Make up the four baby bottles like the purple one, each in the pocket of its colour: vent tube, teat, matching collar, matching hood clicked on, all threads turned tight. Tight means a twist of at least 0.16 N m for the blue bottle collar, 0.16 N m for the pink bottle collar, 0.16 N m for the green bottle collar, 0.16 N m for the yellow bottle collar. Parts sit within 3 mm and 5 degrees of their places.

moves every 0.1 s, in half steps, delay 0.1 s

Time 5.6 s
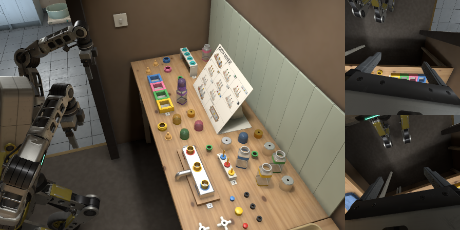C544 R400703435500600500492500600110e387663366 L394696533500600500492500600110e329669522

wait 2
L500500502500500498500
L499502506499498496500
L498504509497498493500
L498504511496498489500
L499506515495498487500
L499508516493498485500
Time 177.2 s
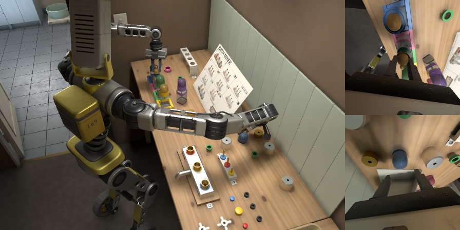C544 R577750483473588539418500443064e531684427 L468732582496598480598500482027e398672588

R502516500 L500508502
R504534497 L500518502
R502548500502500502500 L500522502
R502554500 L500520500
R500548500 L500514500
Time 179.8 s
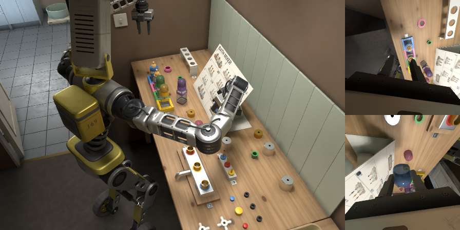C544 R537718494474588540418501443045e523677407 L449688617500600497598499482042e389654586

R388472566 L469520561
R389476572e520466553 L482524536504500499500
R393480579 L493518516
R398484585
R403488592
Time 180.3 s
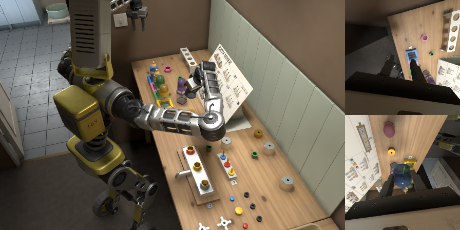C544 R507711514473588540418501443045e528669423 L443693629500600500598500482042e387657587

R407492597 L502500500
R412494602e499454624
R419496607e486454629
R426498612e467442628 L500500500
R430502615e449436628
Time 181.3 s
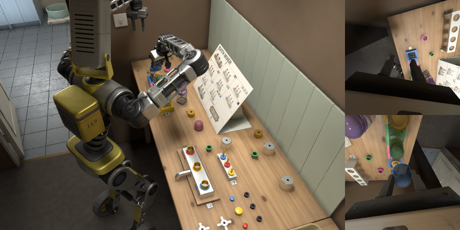C544 R468711572472588539418500443045e510654488 L443693629500600500598500482042e387657587

R469528626
R481534612
R489538592
R495536560
R498532533
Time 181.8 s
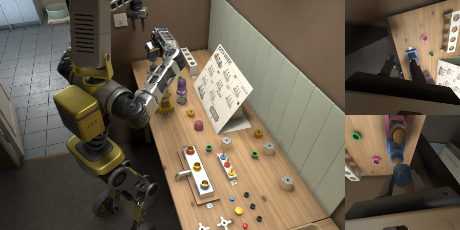C544 R462719601472588539418500443045e490668509 L443693629500600500598500482042e387657587

R503520514
R501510506
hold
hold
hold
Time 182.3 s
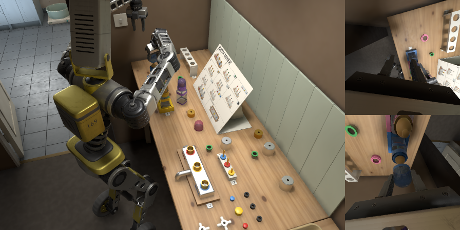C544 R462723604473588540418500443045e488671511 L443693629500600500598500482042e387657587

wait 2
R500514500
R500530500500500500490
R500540502
R502540502
R500532500
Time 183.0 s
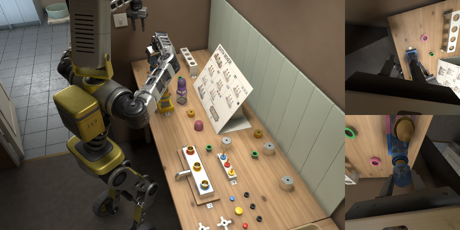C544 R462730604472588540418500443045e488675511 L443693629500600500598500482042e387657587

R500522500
R500520500
R498520502
R496524503
R495532505
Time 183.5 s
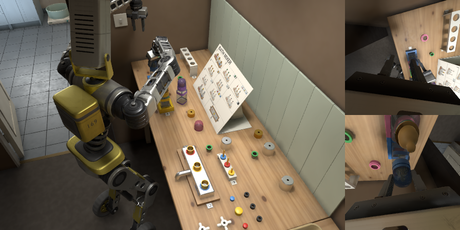C544 R462734604473587540418500443046e488677511 L443692628500600500598500482042e387657587

R495534505
hold
hold
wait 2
R496516503
R498502498
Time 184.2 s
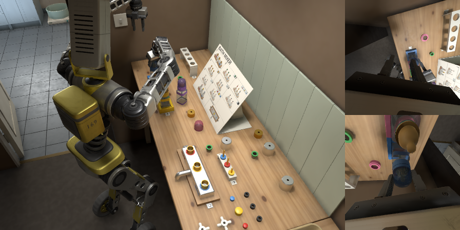C544 R462734604473587540418501443046e488677511 L443692628500600501598500482042e387657587

R498494498
R500486500
R500486500
hold
hold
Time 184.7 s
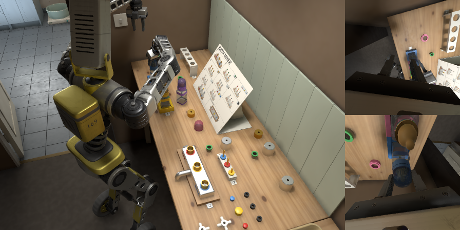C544 R462732604473588540418500443046e488676511 L443693629500600500598500482042e387657587

R500498500
hold
hold
hold
R500508500
R500514500
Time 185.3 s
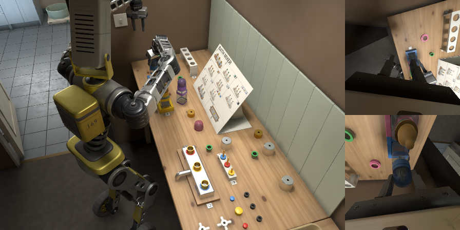C544 R462733604473588540418500443046e488676511 L443693629500600500598500482042e387657587

R500512500
R500504500500500500514
hold
hold
hold
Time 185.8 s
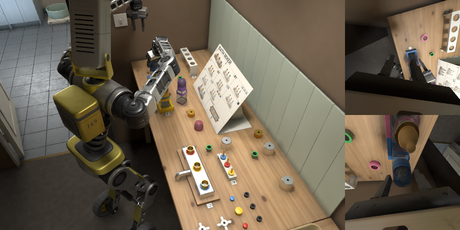C544 R462734604473588540418500443060e488677511 L443693629500600500598500482042e387657587

L500502500500500500524
R500488500 L504510501
R500472498 L511524502498496500500
R503448495 L521544502494478501500
R510434486 L529564505490458500500
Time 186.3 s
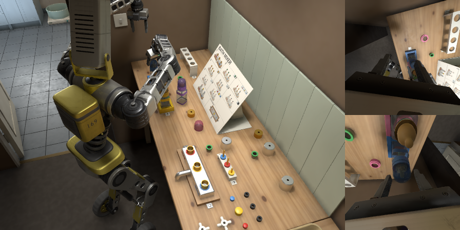C544 R462728603473588540418500443060e489673511 L445698629500600498599500489066e390659587

R532444453498500498500 L536574507485440499500
R551468417493500497504 L540578507483428497500
R566482396491500496500 L544578506483420495500
R570492387488500492500 L544576506482416491500
R570498385486500490500 L542572508484414489500e510536500
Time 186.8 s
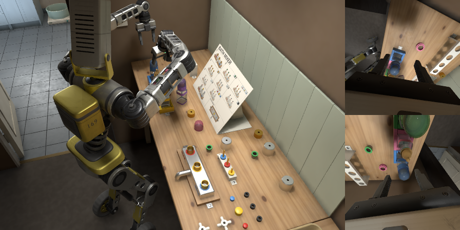C544 R476719582476591535418501443064e508660494 L456719631510598485584500554066e401672587

R572502385486500490500 L544568508485414487500
R572504385484500491500 L548566507489414484500
R572508385484500491500 L549566509490412481500
R572512385484500491500 L553566512494412479500
R572516385482500489500 L559566511498414478500e475526509
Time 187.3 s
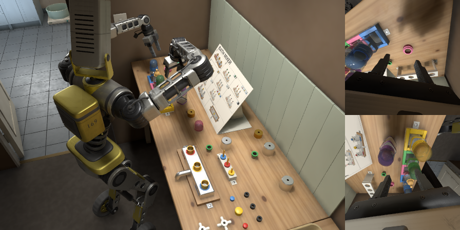C544 R494720551485596523418501443064e521654470 L469737633535593494518500598066e395681590

R572520387482500489500 L563562508500424480500e496518503
R570526387484500489500 L559558509501436484500
R570536387484500491500e518508415 L544548508502454489500
R569542391484500491500 L527532505503474493500
R564558398486500490500 L511518504
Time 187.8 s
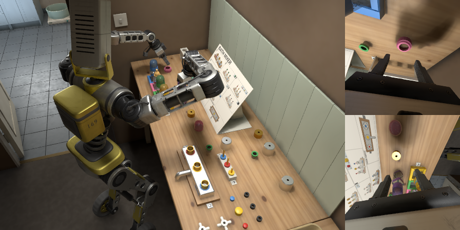C544 R511726524493599511417500444064e526654451 L482750635545588514469500595066e398685589

R559572405486500490500e516548434 L502510502500498500500
R545580428488500492500e515554459
R530582454491500496500e513554481
R514568475493498497500e511544492 L500500500
R506548489e506528501
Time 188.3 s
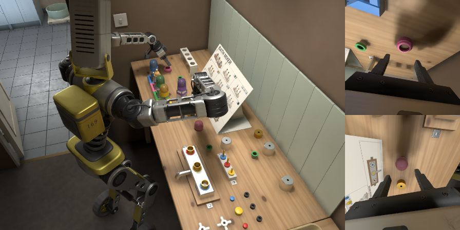C544 R524748504499600500418499443064e531668437 L483752635545588516467500594066e400687589

R502526498500500498500
R500512500
hold
R500500500
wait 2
L500514500
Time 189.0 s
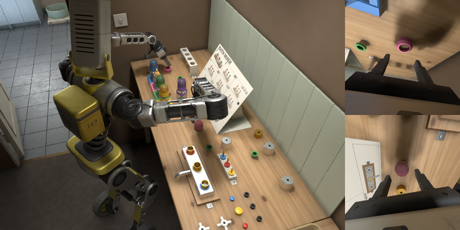C544 R524751504500600500418500443064e531669437 L483752635545588516467500594066e400687589

L502530500
L502546500
L500552500
L500544500
L500532500
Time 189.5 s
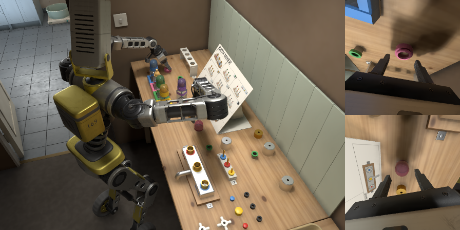C544 R524751504500600500418500443064e531669437 L483761635545588516467500594066e402692587

L500518500
L500508500502498500479
hold
L500500502500500500500
hold
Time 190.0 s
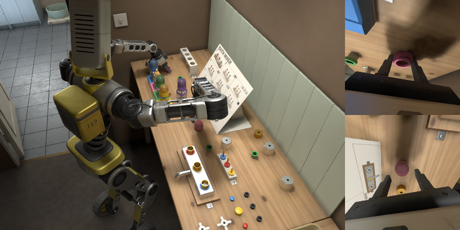C544 R524751504500600500418500443064e531669437 L483766635545588517466500594049e403695586

L500500500
L500492498500500500495
L500480500
L500456500
L500430500e484454511
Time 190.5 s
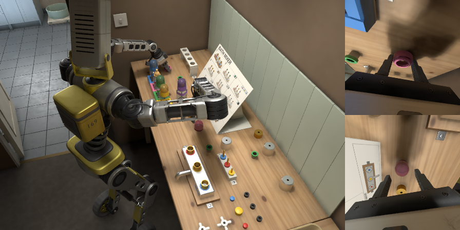C544 R524751504500600500418500443064e531669437 L483763635545588516466500594049e401692587

L500398500e480438512
L500378498500498500500e480432510
L497370494500484500500e476420504
L495374485498466500500e479414498
L492396467498450500500e480414492
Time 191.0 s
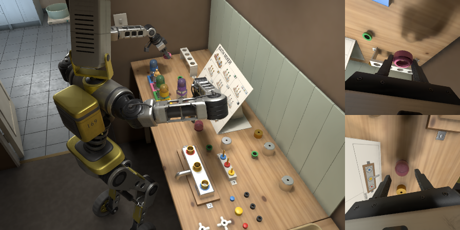C544 R524751504500600500418500443064e531670437 L483733635544588520458500591049e396672589

L487416454500438500500
L481432443500430500500
L479448431498424500500
L476462419498418500500e526434465
L472476408500412500500e543440457
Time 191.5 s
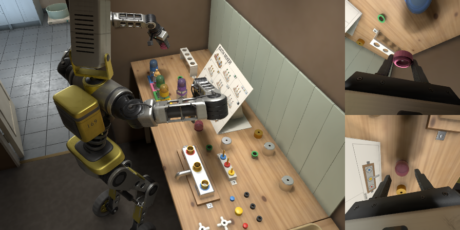C544 R524751504500600500418500443064e531669437 L478713619524588542413500550049e396652583

L468488398500406500500e555454455
L467506390498404500500e563472455
L468524388498404500500e565486457
L471546404498418500500e559506468
L480560426498436500500e550522482
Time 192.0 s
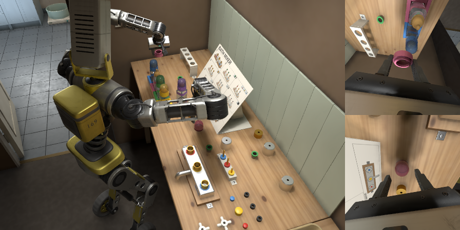C544 R524751504500600500418500443064e531669437 L470714592484587546405500468049e411645572

L488558458498458500500e535526493
L496542480498478498500
L499524494500492498500
L500512498500498500500
hold
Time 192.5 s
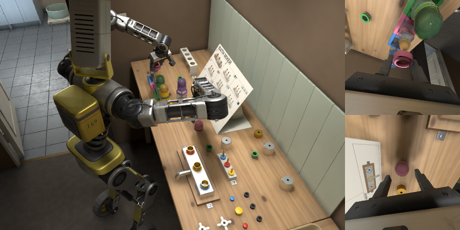C544 R524751504500600500418500443064e531669437 L467725584473588540418500443049e416650571

hold
hold
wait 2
L500518502
L502538502
L502552500
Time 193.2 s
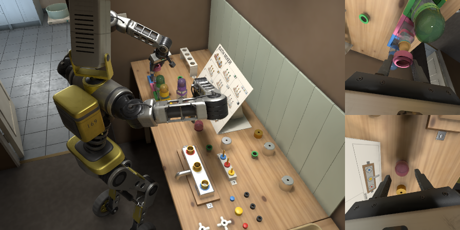C544 R524751504500600500418500443064e531669437 L467728584472588540418500443049e417651572

L500554500
L500542500
L500526500500500498511
L500512500
hold
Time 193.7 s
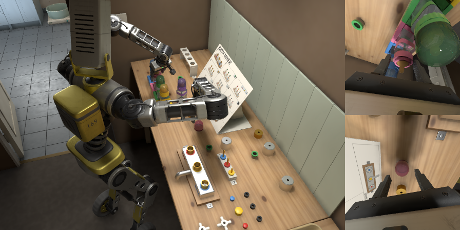C544 R524751504500600500418500443064e531669437 L468738584473588540418500443060e419657573

hold
L500500500498500498500
L500500500486500490500
L498498500472498483500
L500500498462488473500
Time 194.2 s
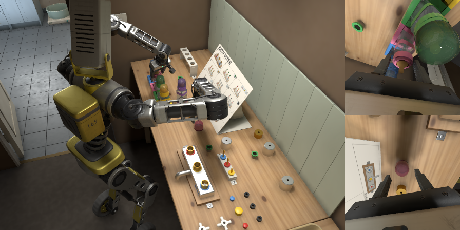C544 R524751504500600500418500443064e531669437 L467738584479593530418500443060e414657577

L501504496459474467500
L503506495465452468500
L506504497474432472500
L504502497486432482500
L500500498497446494485e492490500
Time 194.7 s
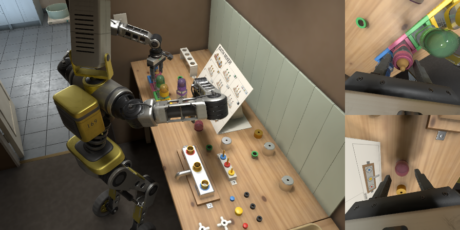C544 R524751504500600500418500443064e531669437 L468739583500600500452500412060e400662586

L500498500500470500500
hold
hold
L500500500502508500495
L500502500502550500500
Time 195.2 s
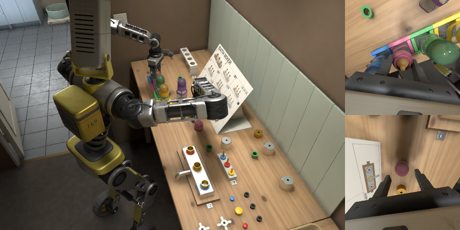C544 R524751504500600500418500443064e531669437 L468739583500600500462500407049e400661585

L500504500500594500500
L500504502500614500500e495518507
L500504500500618500500
L500504500500618500500e497512505
L500502500500620500500
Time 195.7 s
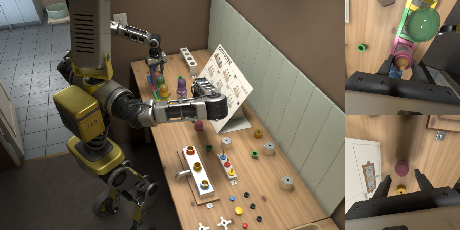C544 R524751504500600500418500443064e531669437 L468739583500600500402500481049e399665587

L500502500500620500500
L500502500500618500500e496510503
L500502500500618500500
L500502500500618500500
L500502500500618500500e498508502
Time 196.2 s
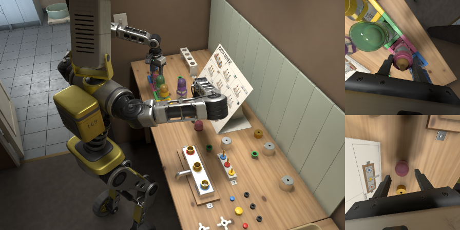C544 R524751504500600500418500443064e531670437 L468740583500600500439500579049e398669588

L500502500500618500500
L500502500500620502500
L498502500500620502500e498512502
L498502500500618500500
L498502500500618500500e500508502
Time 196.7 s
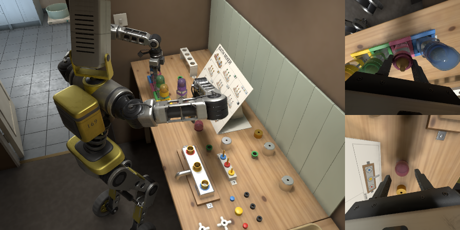C544 R524751504500600500418500443064e531670437 L468740583500600500544500590049e398671588

L498502502500618500500
L498502502500618500500e498504500
L498502502500618500500
L500502500502618500500
L500502502502618500500e504508501
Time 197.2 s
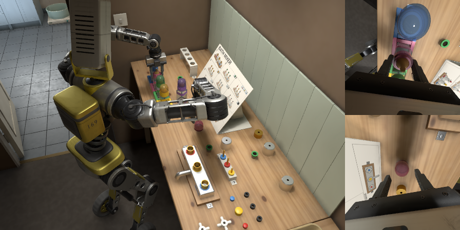C544 R524751504500600500418500443064e531670437 L468740583501600499599500513049e397673589

L500502500502620500500
L500502502502620500500e500500500
L500502502500618500500
L500502502500618500500
L500502500502610500500e500502500
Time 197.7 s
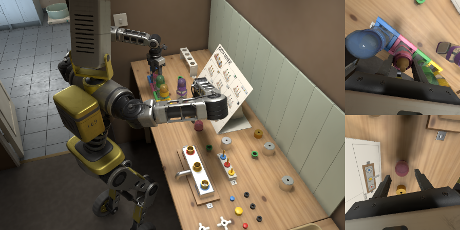C544 R524751504500600500418500443064e531670437 L468740583500600499546499411049e397675589

L500502500502570500500
hold
L500500502500504500500
hold
hold
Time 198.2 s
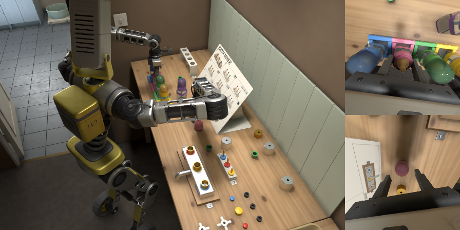C544 R524751504500600500418500443064e531670437 L468740583500600499517499401049e397675589

L500502500500500500510
hold
hold
hold
L502498500502492500500
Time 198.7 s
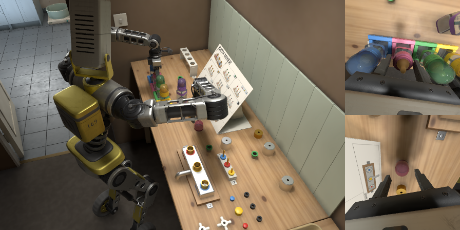C544 R524751504500600500418500443064e531670437 L468740583500600499517499401059e397675589

L502498500502454500500
L500498500500412500500
L500500500500390500500e504496499
L500500500500386500500
L500500500500388500500e502488498
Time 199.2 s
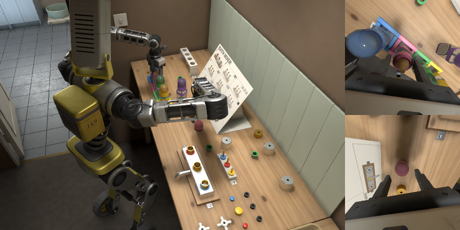C544 R524751504500600500418500443064e531669437 L468740583500600500580500441059e397675589

L500500500500388500500
L500498500500386500500
L500500500500386500500e504496499
L500502500500386500500
L500500500500388500500e502490498
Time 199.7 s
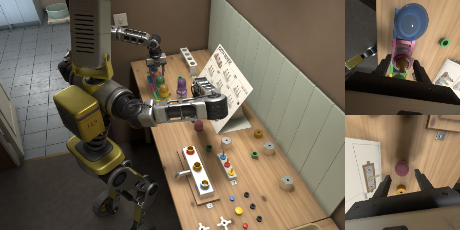C544 R524751504500600500418500443064e531669437 L468740583500600500591500541059e398673589

L500500500500388500500
L500498500500394500487
L500498500500434500500
L500500500500476500500
L500500500500496500494e500490498
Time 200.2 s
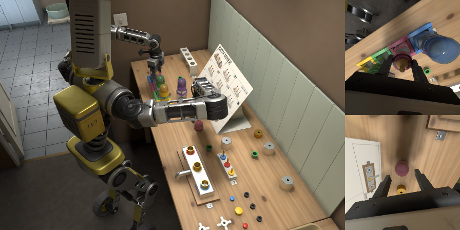C544 R524751504500600500418500443064e531670437 L468740583500600500542500591049e398672588

L500500500500508500500e500496500
L500500500500550500500e498500500
L498502500500592500500
L500502500500612500500
L500502500500614500500e498510502
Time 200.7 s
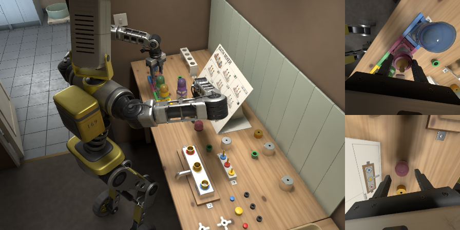C544 R524751504500600500418500443064e531670437 L468740583500600500584500554049e397673589

L500502500500616500500
L500502500500616500500e498504500
L500502500500616500500
L500502500500616500500
L500502500500616500500e502508502
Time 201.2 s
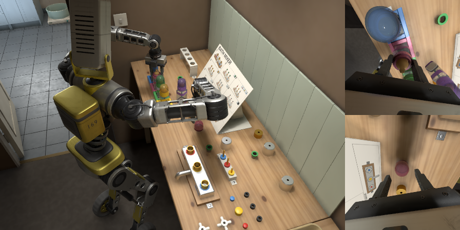C544 R524751504500600500418500443064e531670437 L468740583500600500587500452049e397675589

L500502500500616500500
L500502500500616500500e500500500
L500502502500610500500
L500502502500570502500
hold
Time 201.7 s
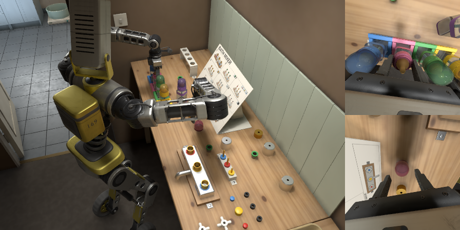C544 R524751504500600500418500443064e531669437 L468740583500600500512500401049e397676589

hold
hold
L498502500500500500510
hold
L500500500
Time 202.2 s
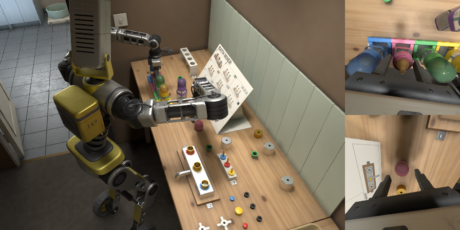C544 R524751504500600500418500443064e531669437 L468741583500600499511499401059e397676589

hold
L502498500502476500500
L500498500500430500500
L500498500500398500500e504494499
L500500500500390500500
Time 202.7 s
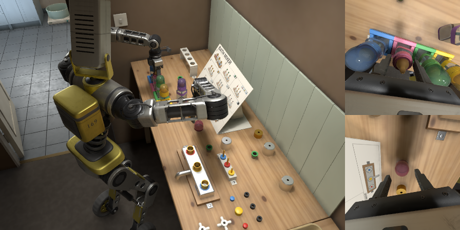C544 R524751504500600500418500443064e531669437 L468740583500600500552500415059e397675589

L502500500500388500500e500488498
L500502500500388500500
L500500500500388500500
L500500500500388500500e502490498
L500500500500388500500
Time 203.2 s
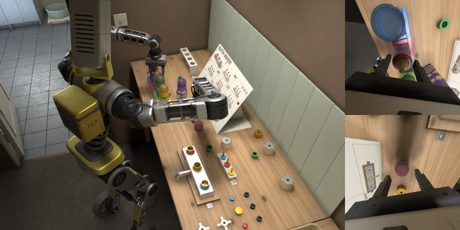C544 R524751504500600500418500443064e531670437 L468741583500600500600500502059e397673589

L500498500500388500500
L498500500500388500500
L500500500500386500500e504488497
L500500500500386500500
L500500500500388500500
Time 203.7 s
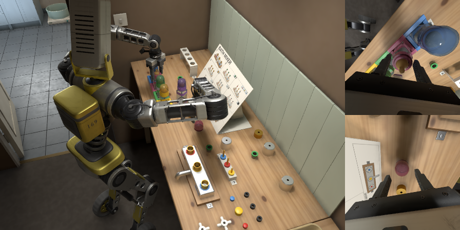C544 R524751504500600500418500443064e531670437 L468740583500600501547499588059e398671588

L500502500498388500500
L500500500498388500500e504488497
L500500500500388500500
L500498500502388500500
L500500500500388500500e504490497
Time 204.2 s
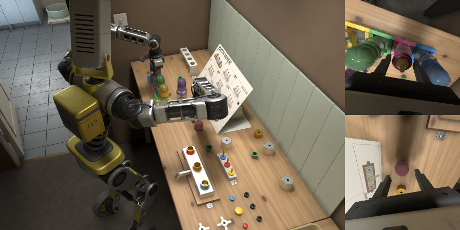C544 R524751504500600500418500443064e531669437 L468740583500600500447500585059e398669588

L500500500500388500500
L500500500500388500500
L500500500500388500500e503486495
L500500500500388500500
L500500500500388500500
